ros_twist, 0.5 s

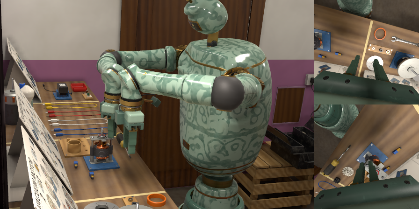R 449 -3 115, 0 0 -100, 58 81 0, 13. L 462 247 170, 0 1 -100, 0 100 1, 41. Base. Camera 828 1399 682, -34 -89 -30, -94 34 7

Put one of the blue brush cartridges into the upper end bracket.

right_twist: {linear: {x: 0.001, y: -0.003, z: 0.043}, angular: {x: 0.00, y: 0.00, z: 0.00}}
right_gripper: {position: 0.013}
left_twist: {linear: {x: 0.034, y: -0.072, z: -0.058}, angular: {x: 0.00, y: 0.00, z: -0.74}}
left_gripper: {position: 0.039}
cmd_vel: {linear: {x: 0.000, y: 0.000}, angular: {z: 0.000}}
